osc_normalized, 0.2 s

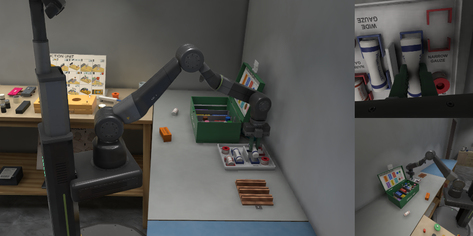R 676 -206 854, 0 0 -100, 93 -37 0, 16. Base. Camera -279 -1318 1642, 41 81 -42, 90 -43 4

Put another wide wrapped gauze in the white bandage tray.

[0.002, 0.003, -0.096, 0.000, 0.000, 0.000, 0.72, 0.000, 0.000, 0.000]
